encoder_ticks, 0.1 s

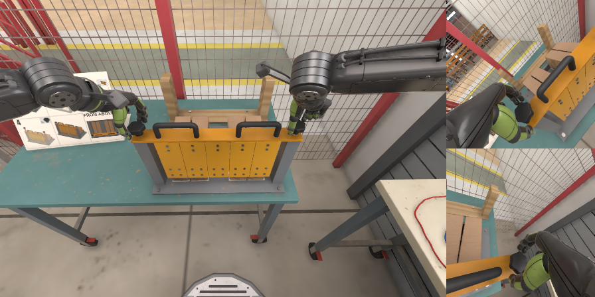R joints 118 37 -120 112 70 -84 111, 504 -203 309, 0 -1 -100, 79 -61 1, 54, tips 15 13 124, 24 82 125, 6 82 126, -10 40 62, -22 40 55. L joints 108 64 -107 115 72 -56 43, 495 245 305, 1 0 -100, -96 27 -1, 54, tips 16 -13 124, 24 -81 126, 6 -81 126, -10 -41 62, -22 -40 56. Torso joints 458. Base. Head 0 50. Camera 100 1 683, 64 0 -77, 0 -100 0
3390,2473,686,3318,2847,1098,3316,54,15,13,124,24,82,125,6,82,126,-10,40,62,-22,40,55,3279,2777,827,3360,2865,1409,2535,54,16,-13,124,24,-81,126,6,-81,126,-10,-41,62,-22,-40,56,458,0,0,2048,2048,2616

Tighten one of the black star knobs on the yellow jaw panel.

3400,2563,678,3366,2789,1245,3085,54,15,12,124,24,82,126,6,81,125,-10,41,64,-21,40,57,3277,2720,829,3396,2746,1250,2881,53,16,-13,124,23,-81,126,6,-81,126,-10,-41,64,-22,-40,58,459,0,0,2048,2048,2616
